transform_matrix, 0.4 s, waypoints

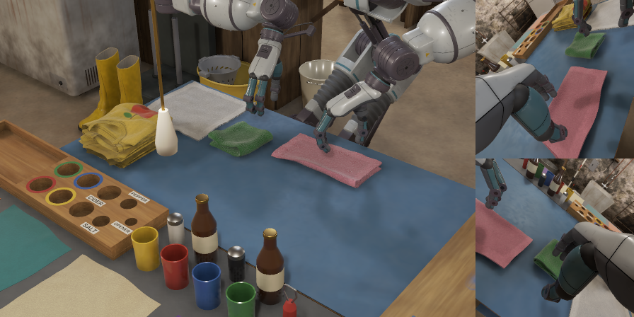R 605 251 896, 1 1 -100, 93 35 1, 70, tips 21 11 154, 30 101 155, 6 102 155. L 566 510 879, -1 0 -100, -91 42 1, 71, tips 22 -13 153, 30 -104 155, 6 -107 154. Base. Camera 1669 1528 1805, -50 -67 -55, -79 62 -3
right matrix: -0.355 0.935 0.009 0.605 0.935 0.355 0.007 0.251 0.004 0.011 -1.000 0.896; gripper: 0.070; thumb: 0.021 0.011 0.154; index: 0.030 0.101 0.155; middle: 0.006 0.102 0.155
left matrix: -0.420 -0.907 -0.009 0.566 -0.907 0.420 0.002 0.510 0.002 0.009 -1.000 0.879; gripper: 0.071; thumb: 0.022 -0.013 0.153; index: 0.030 -0.104 0.155; middle: 0.006 -0.107 0.154
base: 0.000 0.000 0.000

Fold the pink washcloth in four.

right matrix: -0.355 0.934 -0.044 0.608 0.935 0.354 -0.018 0.195 -0.001 -0.048 -0.999 0.899; gripper: 0.059; thumb: 0.021 0.017 0.154; index: 0.030 0.096 0.155; middle: 0.006 0.096 0.155
left matrix: -0.602 -0.798 -0.010 0.576 -0.798 0.602 0.002 0.479 0.004 0.009 -1.000 0.880; gripper: 0.065; thumb: 0.021 -0.013 0.153; index: 0.030 -0.102 0.155; middle: 0.006 -0.103 0.154
